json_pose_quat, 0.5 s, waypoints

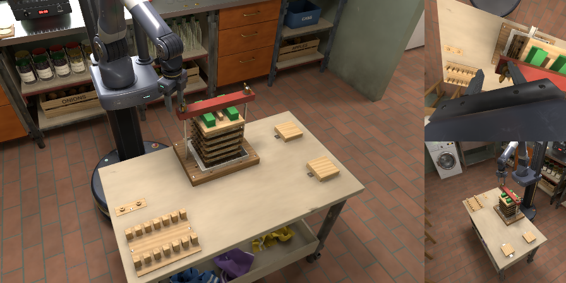R 450 132 347, 1 0 -100, -55 84 0, 55. Base. Camera 1335 -139 1055, -64 31 -70, 42 91 1
{"arm": {"position": [0.450, 0.132, 0.347], "rotation": [0.003, -0.284, 0.959, -0.001], "gripper": 0.055}, "base": [0.000, 0.000, 0.000]}

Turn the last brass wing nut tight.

{"arm": {"position": [0.489, 0.162, 0.347], "rotation": [0.002, -0.382, 0.924, 0.001], "gripper": 0.056}}
